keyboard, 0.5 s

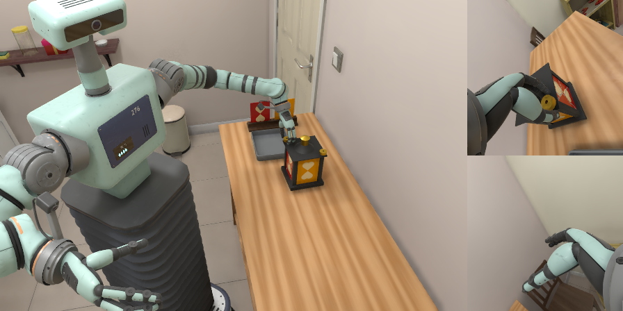R -150 426 270, 90 27 35, 36 -1 -93, 81, tips 13 -10 103, 18 89 104, 3 90 105. L 164 831 1108, -1 100 1, -48 -2 88, 34, tips 13 -16 105, 20 -63 105, 6 -62 105. Base. Camera 1008, -4 63 77, 100 6 0

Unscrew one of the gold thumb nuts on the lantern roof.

R> d1 L> d1 w1 e55
